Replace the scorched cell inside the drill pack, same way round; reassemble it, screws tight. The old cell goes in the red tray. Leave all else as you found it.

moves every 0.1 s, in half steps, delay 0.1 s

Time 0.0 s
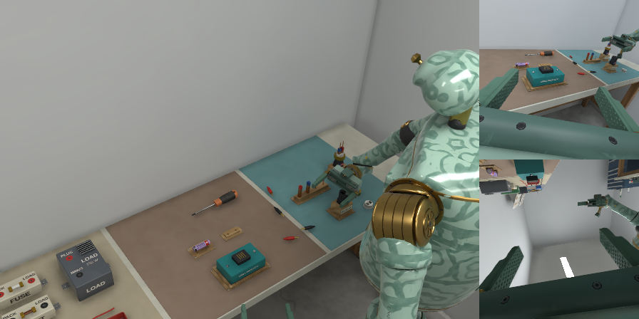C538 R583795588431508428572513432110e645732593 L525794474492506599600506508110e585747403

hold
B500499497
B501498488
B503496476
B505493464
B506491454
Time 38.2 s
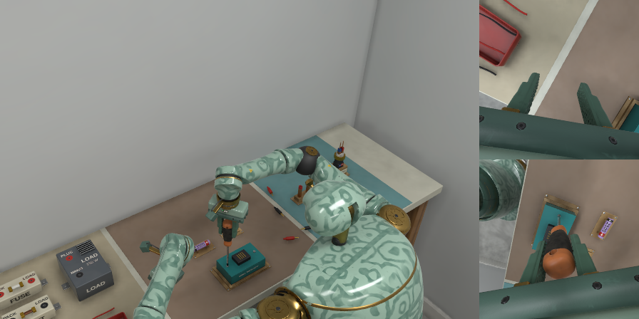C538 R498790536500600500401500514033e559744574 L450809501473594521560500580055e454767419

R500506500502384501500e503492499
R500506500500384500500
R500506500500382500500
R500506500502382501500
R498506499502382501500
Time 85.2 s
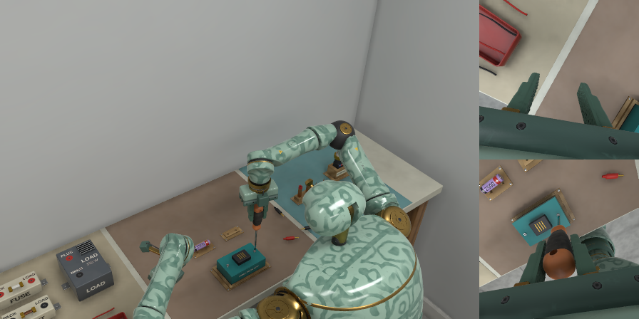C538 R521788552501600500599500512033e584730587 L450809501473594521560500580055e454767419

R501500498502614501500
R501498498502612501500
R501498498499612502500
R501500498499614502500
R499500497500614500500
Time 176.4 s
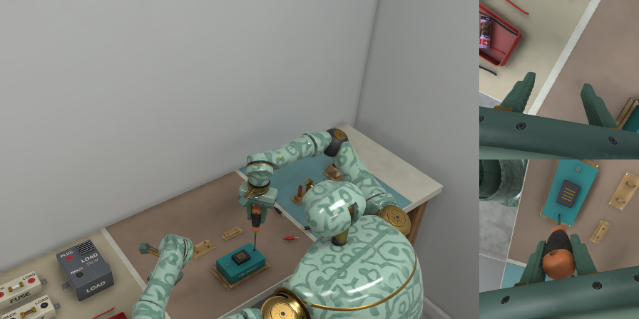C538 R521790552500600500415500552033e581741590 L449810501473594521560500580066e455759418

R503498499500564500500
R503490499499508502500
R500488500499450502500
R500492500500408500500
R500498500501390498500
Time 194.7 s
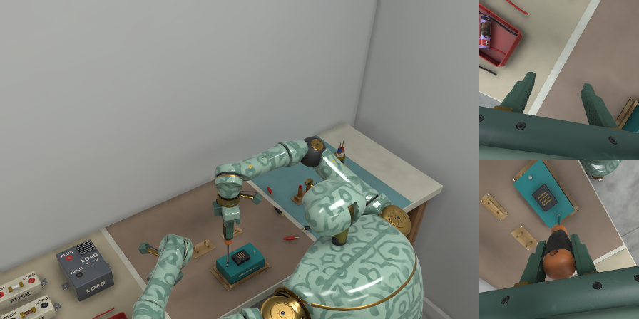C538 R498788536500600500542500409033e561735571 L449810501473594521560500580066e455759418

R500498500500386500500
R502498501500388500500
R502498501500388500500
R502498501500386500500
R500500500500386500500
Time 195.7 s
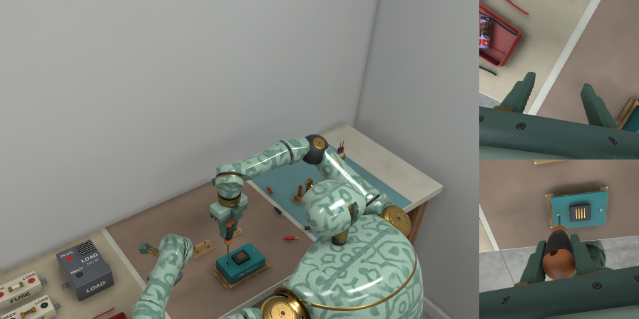C538 R498789536500600499571501570033e562733571 L449810501473594521560500580066e455759418

hold
hold
R502506501501500498500
hold
hold
R502506501500550500500
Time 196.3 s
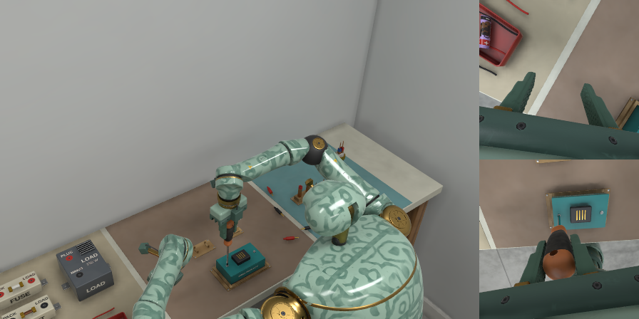C538 R498790536500600500571501571033e562733571 L449810501473594521560500580066e455759418

R500506500500598500500
R501506498501614498500
R501506498501616498500e494516504
R503506499500616500500
R502506501500616500500
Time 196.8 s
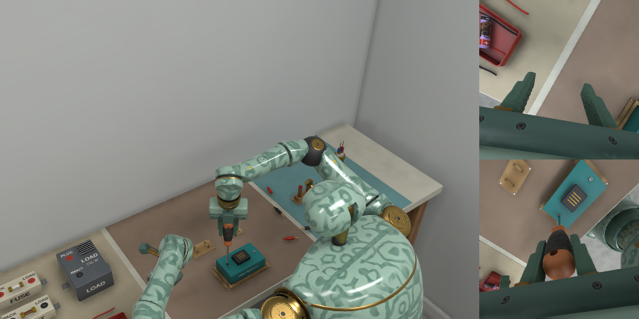C538 R498790536500600500597500478033e561735571 L449810501473594521560500580066e455759418

R500506500500618500500
R501506498500618500500
R501506498500616500500
R500506500498616499500
R500506500498616499500
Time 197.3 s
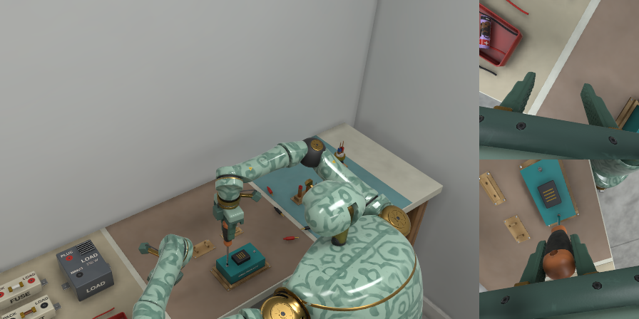C538 R498790536500600500525500403033e561737572 L449810501473594521560500580066e455759418

R501506498498618499500
R501506498500618500500
R501506498498616499500
R500506500498616499500
R500506500497616501500
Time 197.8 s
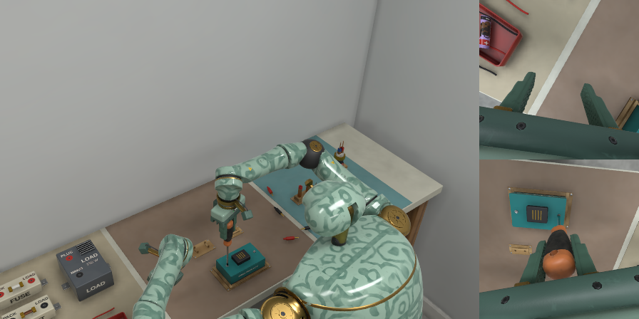C538 R498790536500600500425500434033e560739572 L449810501473594521560500580066e455759418

R501506498499616502500e497524507
R501506498499618502500
R500506500497618501500
R500506500497616501500
R500506500497616501500
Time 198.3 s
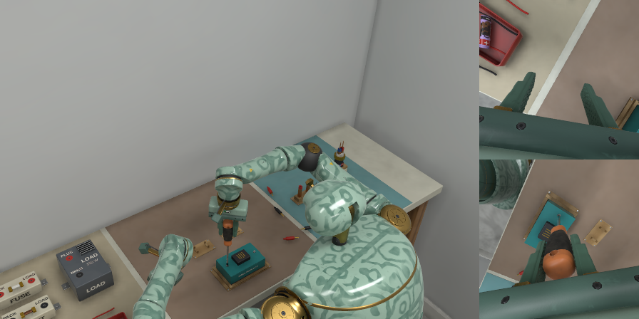C538 R498790536500600501407500536033e559743573 L449810501473594521560500580066e455759418

R500504500497608501500
R500494500499564502500
R500486500499508502500
R500486500500450500500
R501494498500408500500
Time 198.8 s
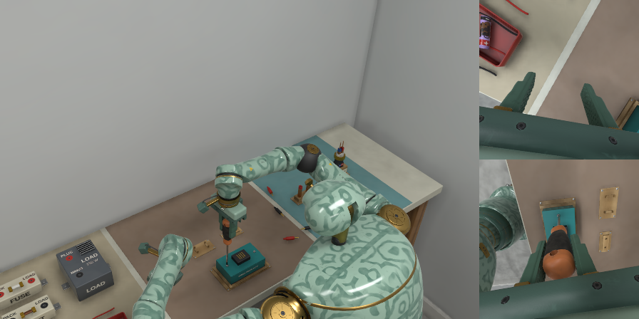C538 R498788536500600500422500563033e559743573 L449810501473594521560500580066e455759418

R501498498500390500500
R501498498500386500500
R501498498500388500500
R503498499500388500500
R503498499500386500500
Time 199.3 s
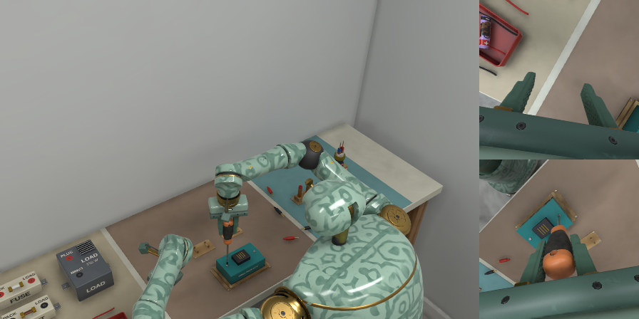C538 R498788536500600499407500463033e560739572 L449810501473594521560500580066e455759418

R502500501502386501500
R501498498502386501500
R501498498500388500500
R501498498500388500500e501496498
R502498501500386500500
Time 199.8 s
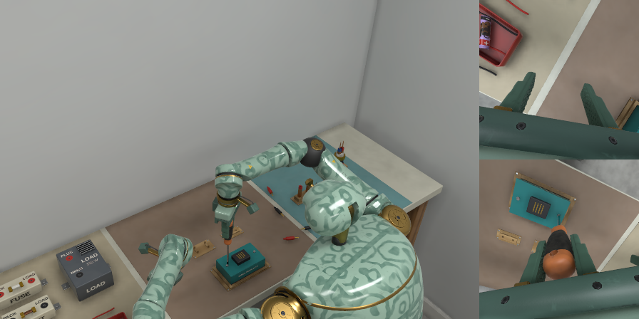C538 R498788536500600500489500401033e561736571 L449810501473594521560500580066e455759418

R503498499500386500500
R503498499500388500500
R503500499500388500500
R502500501500386500500
R502498501500386500500
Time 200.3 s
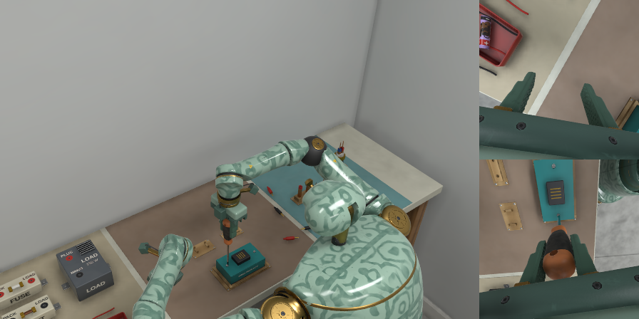C538 R498788536500600500583500444033e562734571 L449810501473594521560500580066e455759418

R500498500500386500500
R500498500500388500500
R502498501501388498500
R502498501503386499500
R501500498500394500500
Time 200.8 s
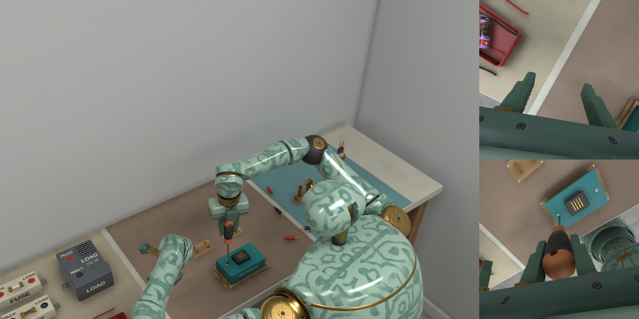C538 R498788536500600500588500547033e562732570 L449810501473594521560500580066e455759418

R501508498500434500500
R502516501
R502512501
R502504501500500500500
hold
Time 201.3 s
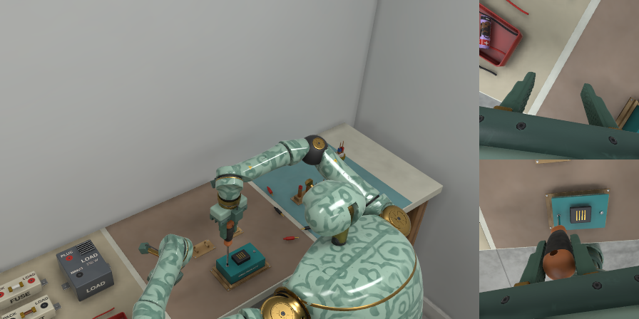C538 R498790536500600500570500571033e562733571 L449810501473594521560500580066e455759418

hold
R501506498500550500500
R501506498500598500500e494514504
R501508498500614500500
R500508500498616499500
R501508498500618500500
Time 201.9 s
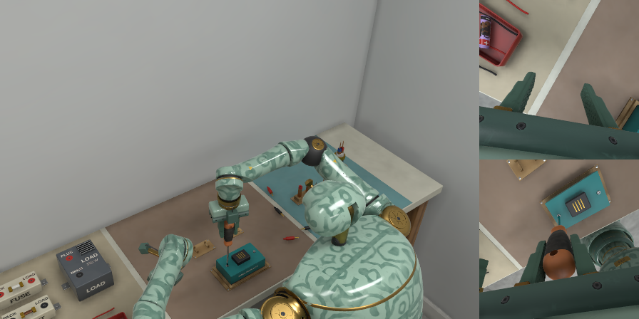C538 R498790536500600500599500510033e561735571 L449810501473594521560500580066e455759418

R501508498500618500500
R501508498500616500500
R500508500498616499500
R500508500498616499500
R501508498500616500500
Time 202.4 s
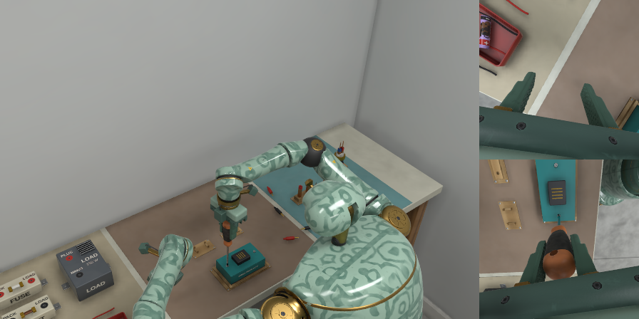C538 R498790536500600500555500416033e561736571 L449810501473594521560500580066e455759418

R501508498500616500500
R501508498498618499500
R500508500497618501500e496520509
R500508500498616499500e496522509
R500506500498616499500e495518506
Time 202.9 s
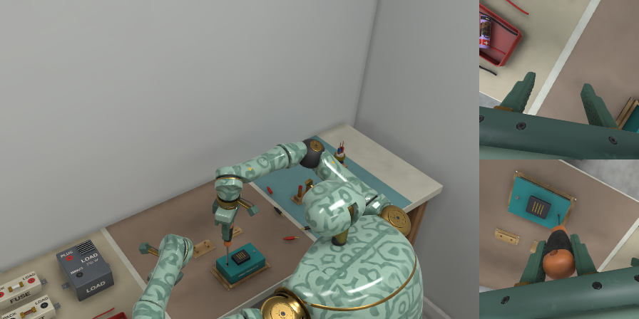C538 R498790536500600500451500413033e560739572 L450810501473594521560500580066e455759418

R500506500498616499500
R500506500499616502500
R500506500499618502500
R500506500499618502500
R500506500497616501500
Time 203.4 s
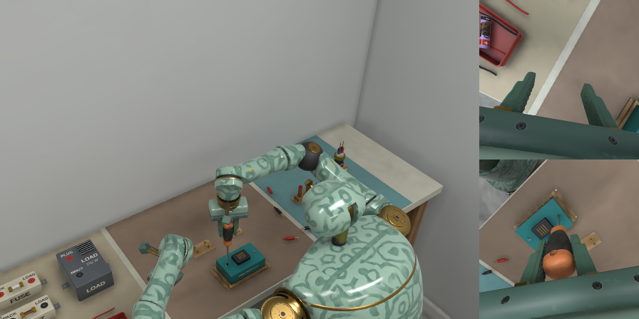C538 R498790536500600500400500504033e560742573 L450810501473594521560500580066e455759418

R500506500497616501500
R500504500499608502500e495526506
R500496500500562500500
R500488500498508499500
R500488500500450500500
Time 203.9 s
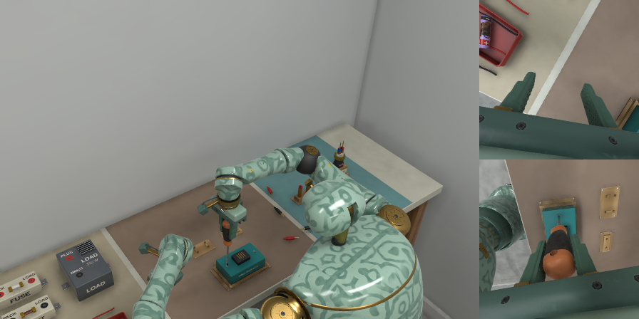C538 R498790536500600500433500575033e559745574 L449810501473594521560500580066e455759418

R501492498500408500500
R502498496500392500500
R501498498500388500500
R500498500500386500500
R501498498500386500500
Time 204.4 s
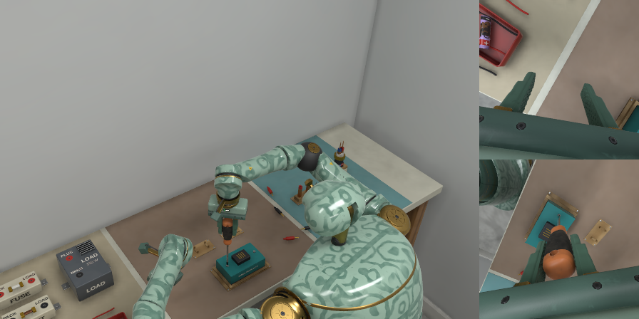C538 R498788536500600500400500494033e560740573 L449810501473594521560500580066e455759418

R503498499500386500500
R503500499500388500500
R503498499500388500500
R501498498500386500500
R501500498500386500500
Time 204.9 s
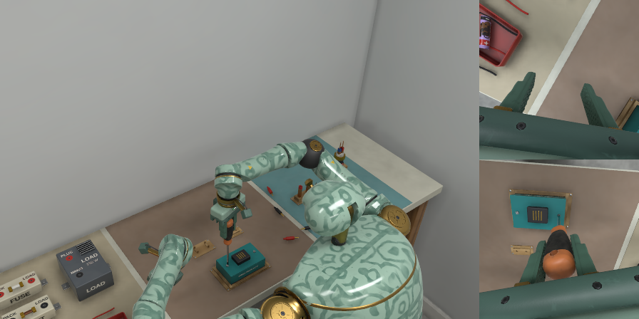C538 R498788536500600500459500409033e561737571 L449810501473594521560500580066e455759418

R503498499500388500500
R503498499500388500500
R502498501500386500500
R502498501500386500500
R502498501500388500500
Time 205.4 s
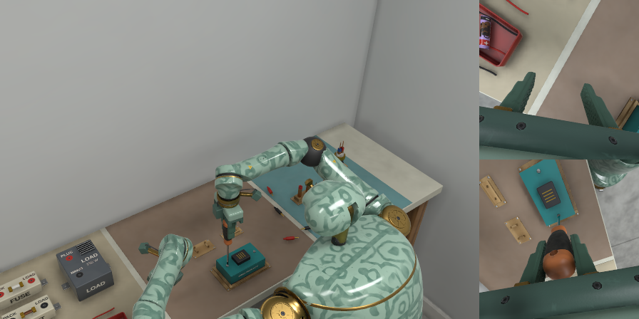C538 R498788536500600500561500421033e562734571 L449810501473594521560500580066e455759418

R502498501500388500500
R502498501500386500500
R502500501500386500500
R500500500501386498500
R500498500501386498500
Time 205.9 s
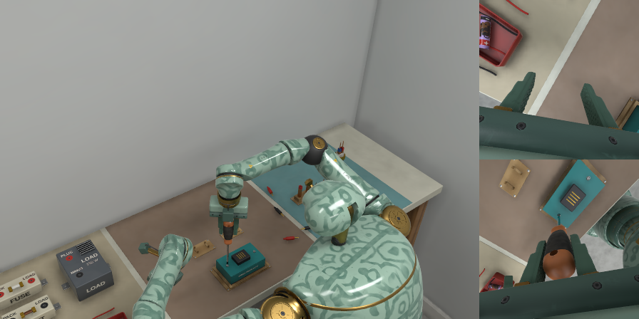C538 R498788536500600500599500517033e562733570 L449810501473594521560500580066e455759418

R501500498500396500500
R502508501500436500500
R502516501500478500500e499514508
R501512498500496500500e495516506
Re497506501
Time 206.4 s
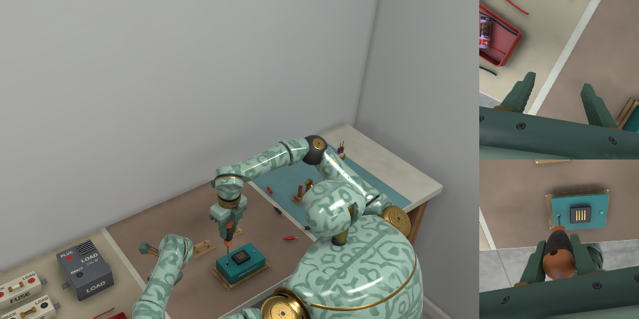C538 R498790536500600500571500571033e562734571 L449810501473594521560500580066e455759418

hold
hold
R502508501500550500500
R503508499500598500500
R501508498500614500500
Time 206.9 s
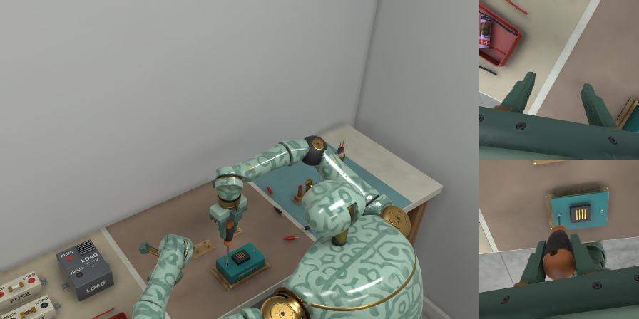C538 R498790536499600500586500551033e562734571 L450810501473594521560500580066e455759418

R501510498498616499500
R501510498498616499500
R501510498500616500500
R501510498500618500500
R501510498498618499500e493518506
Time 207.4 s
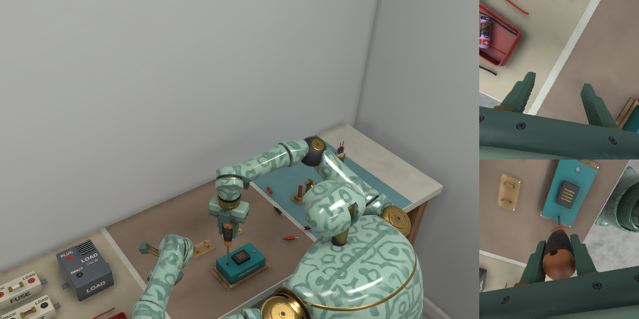C538 R498790536500600500585501447033e561735571 L450810501473594521560500580066e455759418

R501510498498616499500e495518506
R499510497498616499500e495520506
R499510497498616499500
R498508499498616499500
R500508500497616501500
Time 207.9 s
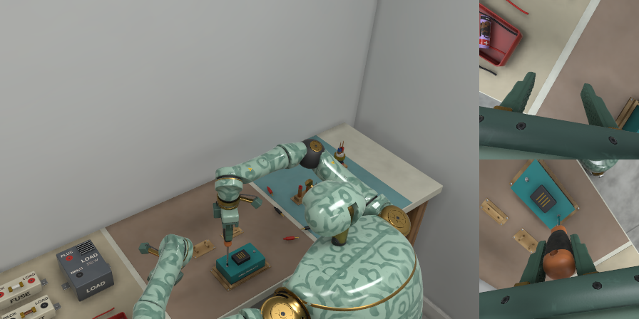C538 R498790536500600500492500400033e560739572 L449810501473594521560500580066e455759418

R500508500499618502500
R498508499499618502500
R498508499498616499500
R497508501497616501500
R500508500499616502500
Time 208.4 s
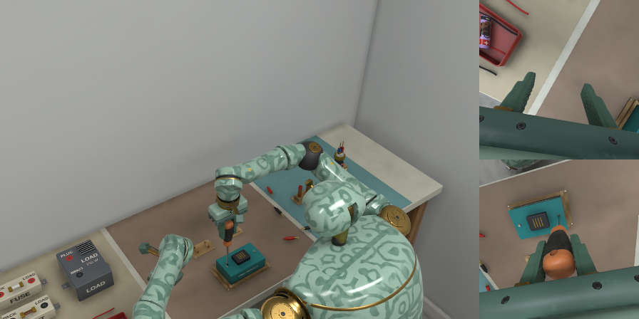C538 R498790536500600500408500461033e559741573 L449810501473594521560500580066e455759418

R500508500499616502500
R500508500499618502500e496528509
R499508502499618502500
R499506502497608501500
R500498500497562501500
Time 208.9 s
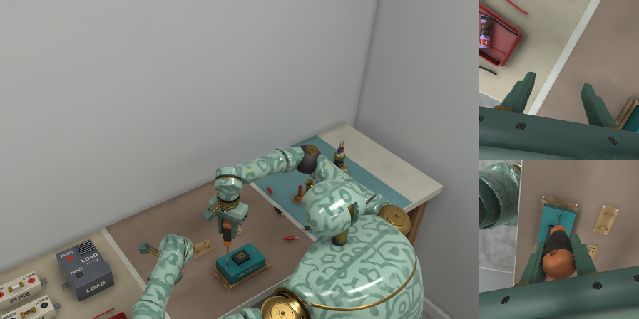C538 R498790536500600500423500563033e558746574 L450810501473594521560500580066e455759418

R500490500499506502500
R501488498500450500500
R501492498500408500500
R501498498500392500500
R501498498500388500500
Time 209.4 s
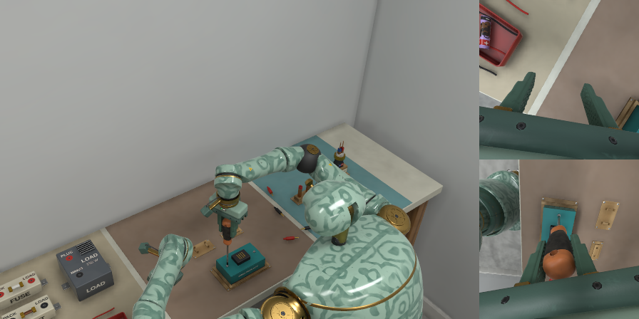C538 R498789536500600499407500536033e559743573 L449810501473594521560500580066e455759418

R501498498502386501500
R501498498502386501500
R501498498500388500500
R501498498500388500500
R503500499500386500500
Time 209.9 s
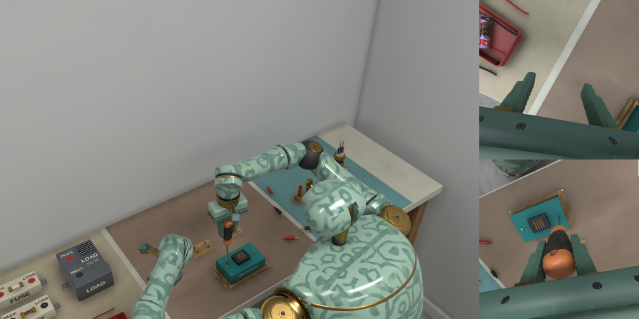C538 R498789536500600500424500435033e560738572 L449810501473594521560500580066e455759418

R503498499500386500500
R503498499500388500500
R503500499500388500500e498500499
R503498499500386500500
R502498501500386500500
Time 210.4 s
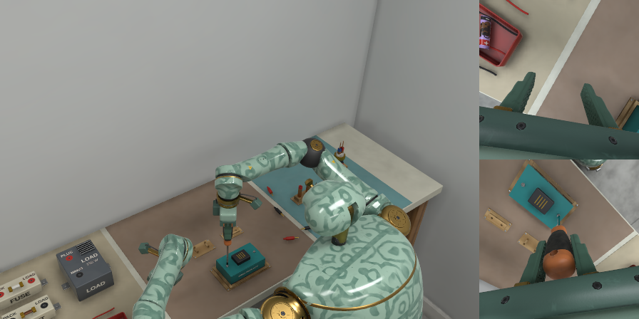C538 R498789535500600500522500402033e561737572 L449810501473594521560500580066e455759418

R502498501500388500500
R503500499500388500500
R502498501500386500500
R502498501500386500500
R502498501500386500500
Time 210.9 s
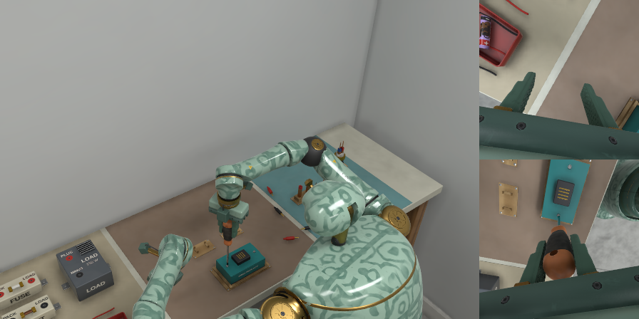C538 R498789536500600500597500474033e562735571 L449810501473594521560500580066e455759418

R502498501500386500500
R501498503500388500500
R500500500503396499500
R500510500502434501500
R501516498
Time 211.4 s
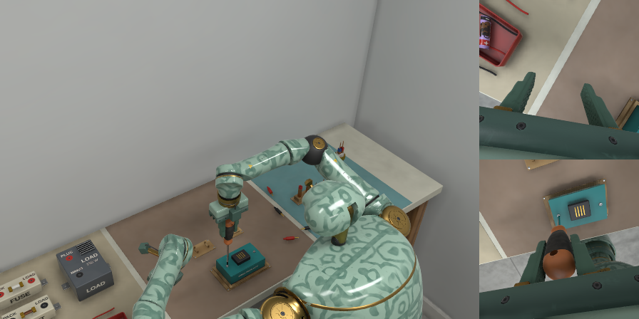C538 R498789536500600500574500568033e562734571 L449810501473594521560500580066e455759418

R502512501
hold
hold
R500508500501500498500
hold
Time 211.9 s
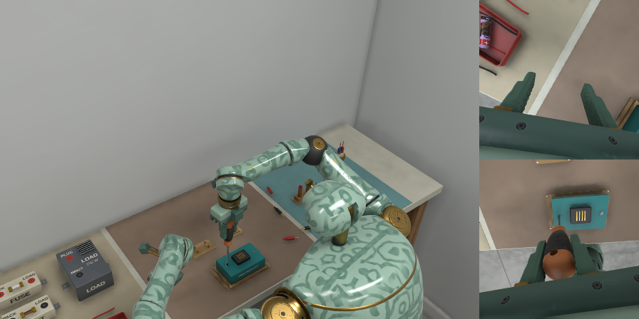C538 R498790536499600500571501571033e562734571 L449810501473594521560500580066e455759418

hold
R503510499500550500500
R503510499500598500500
R501510498498614499500
R501510498498616499500
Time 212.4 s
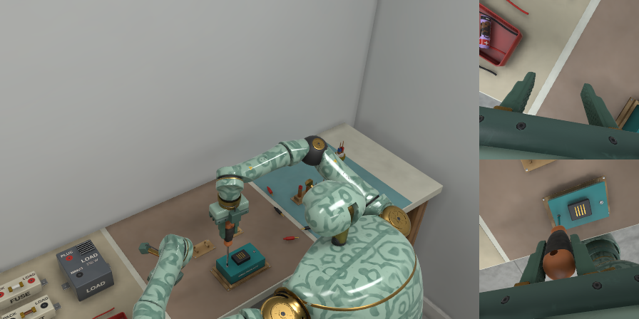C538 R498790536499600500595500532033e562734571 L450810501473594521560500580066e455759418

R501510498498616499500e497516507
R501510498500616500500e494522508
R501510498498618499500e495518506
R499510497498618499500
R499510497500616500500
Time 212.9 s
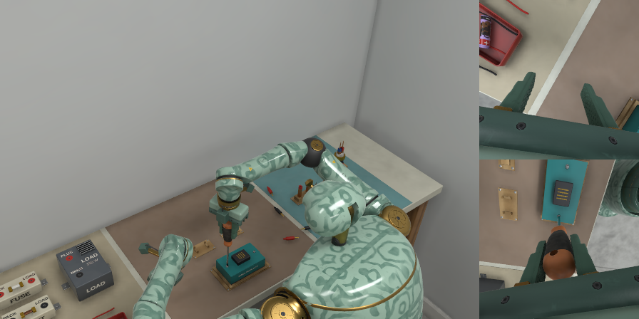C538 R498790536500600500572500430033e561737572 L450810501473594521560500580066e455759418

R499510497500616500500
R500510500497618501500
R500510500497618501500
R498510499497618501500
R498510499500614500500
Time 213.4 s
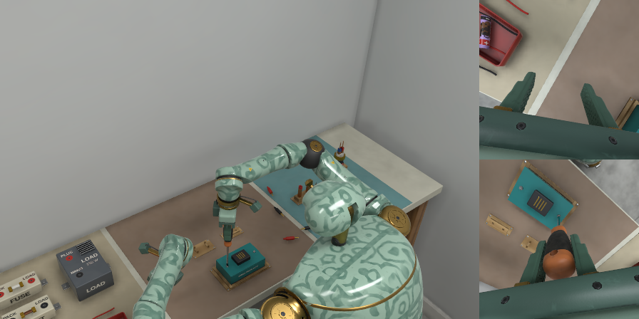C538 R498790536500600500472500404033e560739572 L450810501473594521560500580066e455759418

R498510499500588500500e495522506 Le500502500
R499510502497560501500
R500500500500500500500
hold
hold
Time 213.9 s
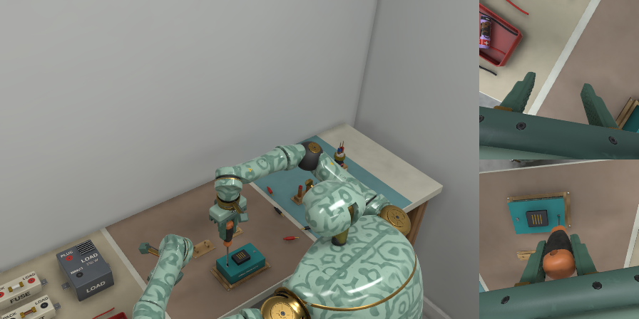C538 R498790535500600501434501425033e559740572 L449810501473594521560500580066e455760418

hold
hold
hold
R500496500
R502488501499500502500
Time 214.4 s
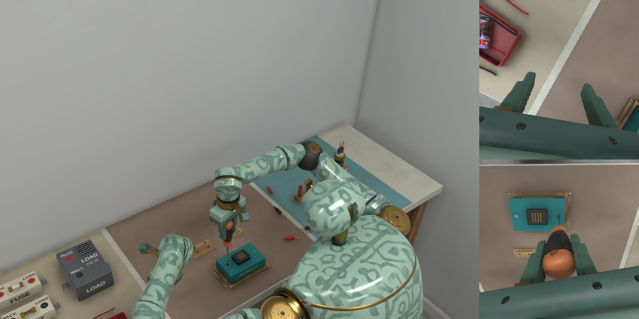C538 R498790535501600501434501425033e559740572 L449810501473594521560500580066e455760418

R509476504498492505500
R516468507496484514500 L502498501500500500492
R516468514494474524500 L506496507499496497500
R513474519491464529500 L511490514500492491500
R503486523492460532500 L518482532497480481500
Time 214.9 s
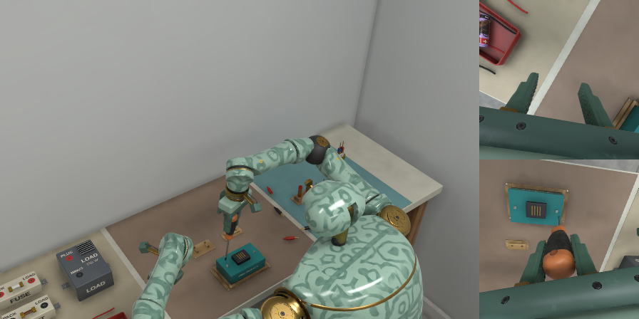C538 R501783539484599494451487414033e569740581 L450809502475595520557498582058e455759420

R493496525494460532500 L529472548497470472500
R488502527497460536500 L535468559496464465500
R486506527499462537500 L537464563495462463500
R487508525502464538500 L539462564495462463500
R485510524504464539500 L537462563497462463500
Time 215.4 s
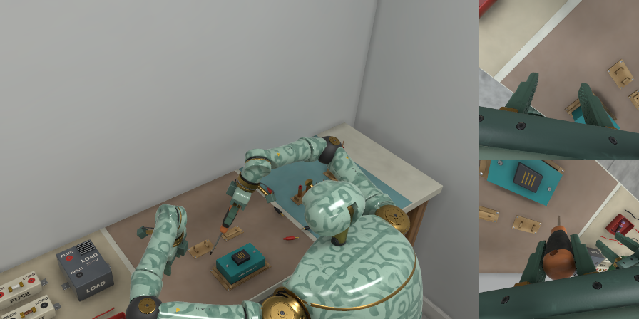C538 R497784546456588481493476403033e581751594 L459800518501599511524489596058e452755440

R482514525506466540500 L537462563497462463500
R481516522506468540500 L537462565498462462500
R481518522510470542500 L538462566497462463500
R479520521512472543500 L538462566497462463500
R480520520511474538500 L537460565497462463500
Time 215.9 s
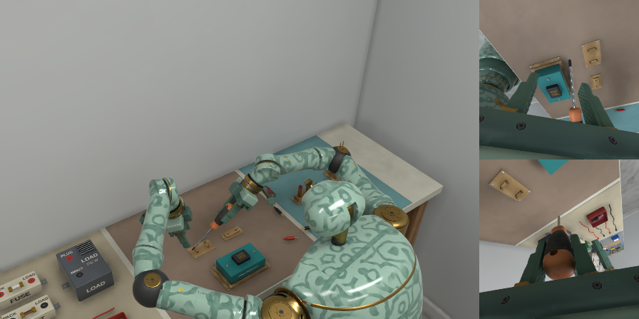C538 R492789552433568471530489405033e591768600 L469790537532594514484491598058e454755458

R482518516509480533500 L533462563496462465500
R487510509506488520500 L527470552497470472500
R497504503502496510500 L519478535500480480500
R501500498501500503500 L510488516502490490500
hold
